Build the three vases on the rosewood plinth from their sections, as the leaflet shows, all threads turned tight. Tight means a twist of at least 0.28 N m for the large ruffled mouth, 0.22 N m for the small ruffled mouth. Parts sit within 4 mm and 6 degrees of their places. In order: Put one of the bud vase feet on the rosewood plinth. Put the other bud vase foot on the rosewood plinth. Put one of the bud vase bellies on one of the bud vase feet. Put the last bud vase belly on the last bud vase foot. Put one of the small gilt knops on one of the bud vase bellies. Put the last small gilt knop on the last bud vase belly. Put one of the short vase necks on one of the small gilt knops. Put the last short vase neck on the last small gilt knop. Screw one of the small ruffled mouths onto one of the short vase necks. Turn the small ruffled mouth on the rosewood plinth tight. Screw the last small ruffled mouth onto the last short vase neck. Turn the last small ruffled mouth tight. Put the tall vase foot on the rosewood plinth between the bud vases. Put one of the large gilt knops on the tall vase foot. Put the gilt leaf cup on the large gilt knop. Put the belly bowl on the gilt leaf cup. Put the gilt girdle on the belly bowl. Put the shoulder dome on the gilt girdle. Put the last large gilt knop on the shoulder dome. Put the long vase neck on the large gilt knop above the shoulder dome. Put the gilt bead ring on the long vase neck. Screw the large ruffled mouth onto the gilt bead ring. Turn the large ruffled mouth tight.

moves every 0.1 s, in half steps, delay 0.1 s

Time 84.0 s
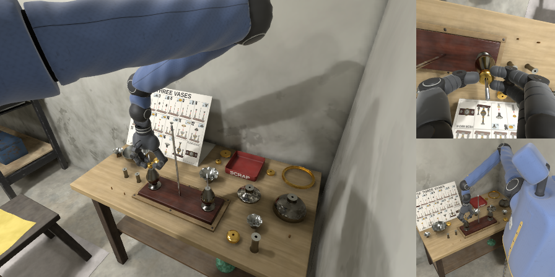C533 R437657442498600505408496538018t500477658i515517660m485519660e519512396

hold
R500502498
hold
hold
hold
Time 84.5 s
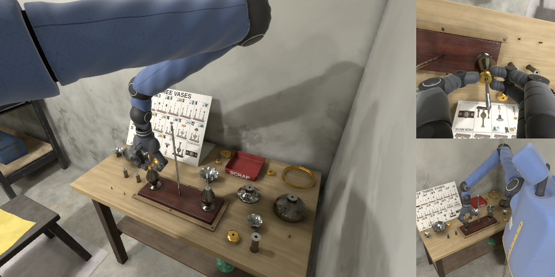C533 R436659442498600506408496538018t500477658i515517660m485519660e519513396

Rt500503499i500498499m500497499
Rt500500499i500499500m500499500
Rt500498500i500502500m500501500
Rt500497500i500503500m500503500
Rt500497500i500504500m500504500
Rt500495500i500509500m500507500
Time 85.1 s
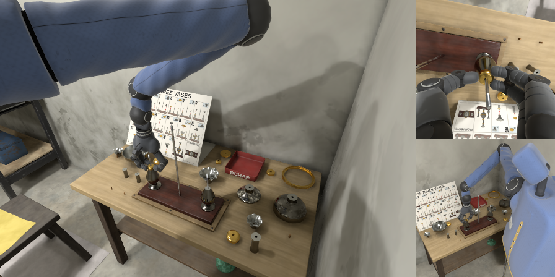C533 R436659442498600506408496538021t500475658i515518660m485520660e519513396

Rt500497500i500507500
Rt500499500m500503500
Rm500501500
hold
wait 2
R504480509
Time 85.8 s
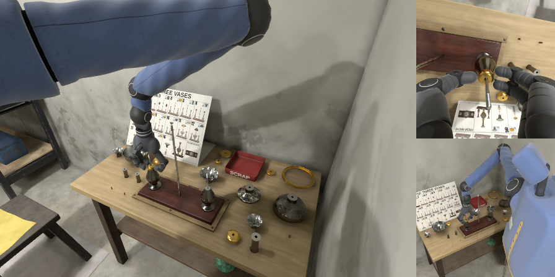C533 R437659442498600506408496538032t500472658i515527660m485526660e519513396

R513464524500498500500
R526456536500492500500
R539458543500484500500e512488479
R550468543500472500500
R553480540500466500500
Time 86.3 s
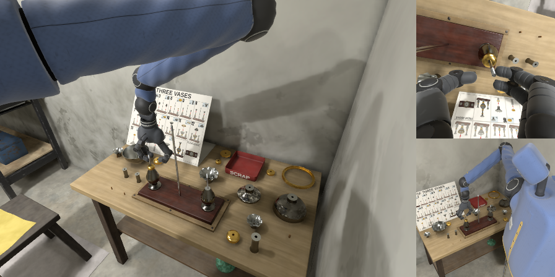C533 R442652449497600505405496532032t500472658i515527660m485526660e521510393

R552488534500462500500
R547492531500462500500
R547494529500460500500
R548496527500462498500
R550498526500462498500
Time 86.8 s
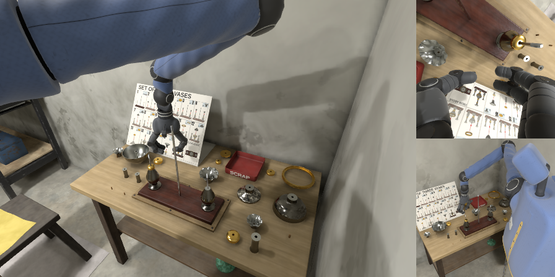C533 R455649459495600503400495498032t500472658i515527660m485526660e523506389

R550500526500462500500
R550500524500462500500
R550502522500462498500e500508502
R548502525502462498500
R548502525502462500500
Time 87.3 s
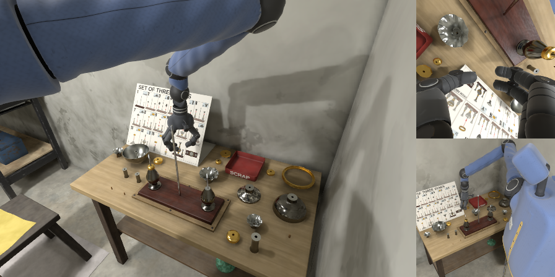C533 R469650467495600501407495463032t500472658i515527660m485526660e523505389

R550502524500462498500
R550502524500462498500
R548504525500460498500
R550504524500460500500
R548504525502462500500
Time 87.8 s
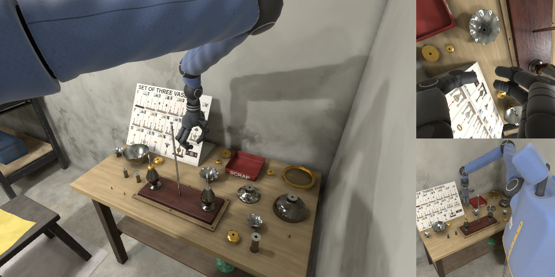C533 R481652473495600499423495436032t500472658i515527660m485526660e522506390

R548506525502462498500
R548510523502462498500
R546512525500462498500
R546514523500462498500
R544518524502460500500
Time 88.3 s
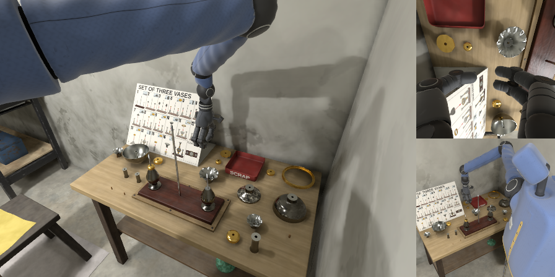C533 R495655481496600497454495411032t500472658i515527660m485526660e520508394

R541524520502462500500
R540528518502462498500
R536536517502462498500
R532546516502462498500
R525554511502466498500
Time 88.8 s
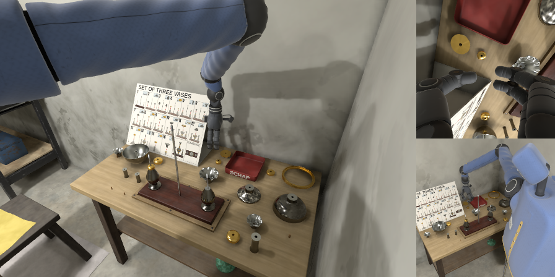C533 R506663487498600496489496401032t500472658i515527660m485526660e517514399

R516562507502470498500
R509562502502478498500
R502552500502488500500
R499536496502496500500
R500520498
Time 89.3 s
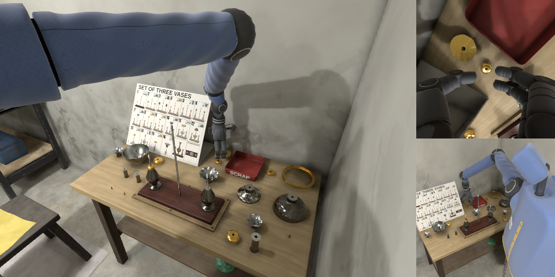C533 R510679490499600495512495401032t500472658i515527660m485526660e512524405

R499508496
hold
hold
hold
hold
R499508496
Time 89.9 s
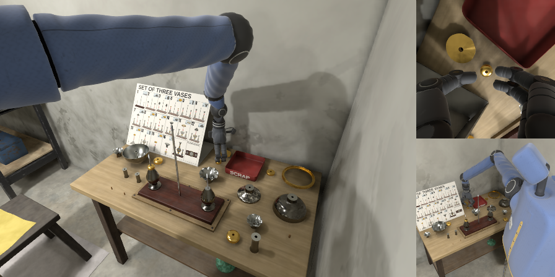C533 R510682490500600496513496401032t500472658i515527660m485526660e512526406

R497520495
R497528495
R499528496
R502522498
R500514498
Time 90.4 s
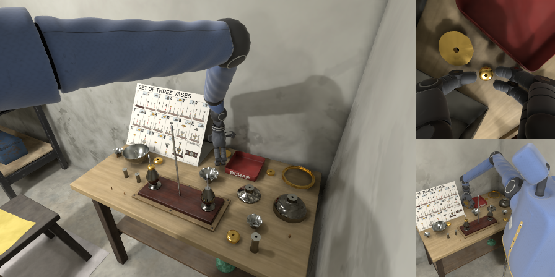C533 R510688489500600496513496401032t500472658i515527660m485526660e510529408

hold
R497498496
R500496498
R500498498
hold
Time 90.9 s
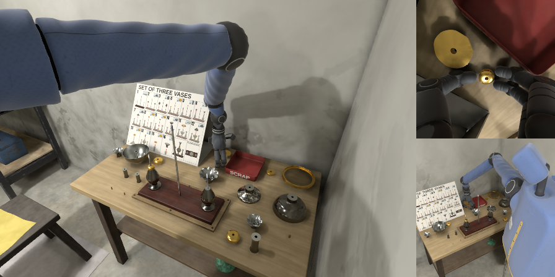C533 R510691489500600496513496401032t500472658i515527660m485526660e509531408

hold
hold
Rt500505500i500495500m500496500
Rm500495500
Rt500505500i500495500m500495500
Rt500503500i500495500m500495500
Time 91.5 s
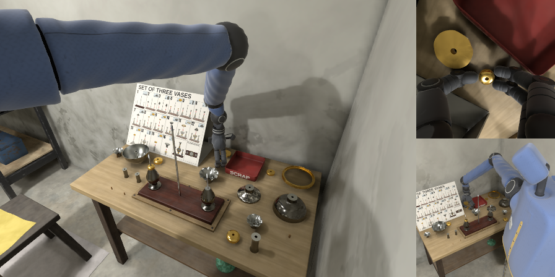C533 R510691489500600496513496401026t500475658i515524660m485524660e509531408

Rt500497500i500495500m500499500
Rt500497500i500495500
Rt500500499i500499499m500498499
Rt500504498i500499498m500496498
hold
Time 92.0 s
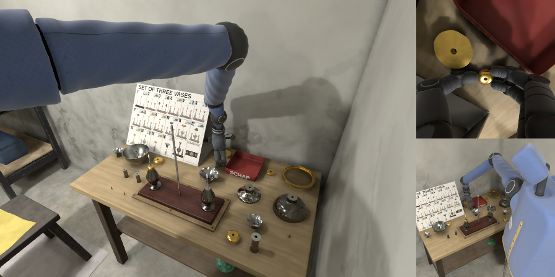C533 R510691489500600496513496401023t500474658i515518660m485521660e509531408

Rt500503499i500499499
Ri500498499
Rt500503499
hold
Rt500505499i500497499m500496499
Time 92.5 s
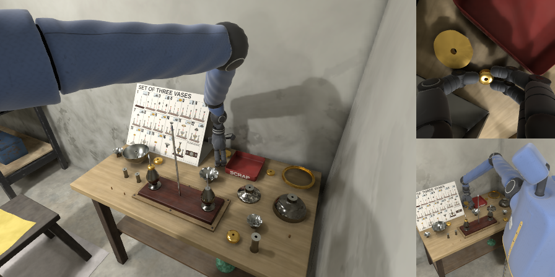C533 R510691489500600496513496401020t500476658i515518659m485520660e509531408

R499494496i500496499
R499490496
R500484498m500495498
R500478498t500505498i500496499
R499466496
